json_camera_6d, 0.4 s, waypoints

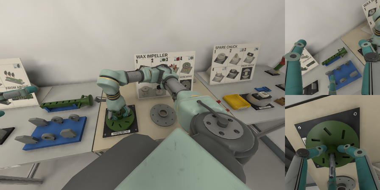R -132 110 540, -1 70 71, 55 -59 59, 36, tips 0 -26 146, 21 12 145, -24 13 146. L -376 -11 246, -3 -38 92, 100 -2 3, 142, tips 0 82 147, 71 -41 147, -71 -41 147. Base. Head -40 46. Camera 518, 0 -70 -72
{"right": {"position": [-0.132, 0.110, 0.540], "rotation": [-0.837, -0.393, 0.381, 0.547, -0.591, 0.593], "gripper": 0.036, "thumb": [0.000, -0.026, 0.146], "index": [0.021, 0.012, 0.145], "middle": [-0.024, 0.013, 0.146]}, "left": {"position": [-0.376, -0.011, 0.246], "rotation": [-0.013, -0.924, -0.381, 0.999, -0.024, 0.025], "gripper": 0.142, "thumb": [0.000, 0.082, 0.147], "index": [0.071, -0.041, 0.147], "middle": [-0.071, -0.041, 0.147]}, "base": [0.000, 0.000, 0.000], "head": [-0.690, 0.796]}

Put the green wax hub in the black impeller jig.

{"right": {"position": [-0.128, 0.080, 0.511], "rotation": [-0.837, -0.392, 0.382, 0.547, -0.590, 0.593], "gripper": 0.052, "thumb": [0.000, -0.034, 0.146], "index": [0.029, 0.017, 0.146], "middle": [-0.030, 0.016, 0.146]}, "left": {"position": [-0.376, -0.012, 0.246], "rotation": [-0.011, -0.924, -0.381, 0.999, -0.023, 0.027], "gripper": 0.142, "thumb": [0.000, 0.082, 0.147], "index": [0.071, -0.041, 0.147], "middle": [-0.071, -0.041, 0.147]}, "base": [0.000, 0.000, 0.000], "head": [-0.690, 0.796]}
